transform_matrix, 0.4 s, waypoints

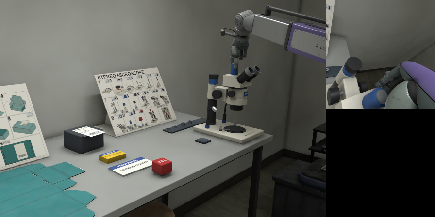R 656 -445 325, -2 1 -100, 48 -88 -2, 41, tips 15 19 122, 24 75 124, 6 75 123, -9 31 78, -17 31 69. Base. Camera 62 1126 530, 51 -83 -24, -85 -53 3
matrix: 0.877 0.480 -0.016 0.656 0.480 -0.877 0.011 -0.445 -0.009 -0.017 -1.000 0.325; gripper: 0.041; thumb: 0.015 0.019 0.122; index: 0.024 0.075 0.124; middle: 0.006 0.075 0.123; ring: -0.009 0.031 0.078; little: -0.017 0.031 0.069
base: 0.000 0.000 0.000

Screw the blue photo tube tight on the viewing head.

matrix: 0.113 0.994 -0.006 0.656 0.994 -0.113 0.002 -0.446 0.001 -0.006 -1.000 0.325; gripper: 0.040; ring: -0.008 0.031 0.078; little: -0.017 0.032 0.070
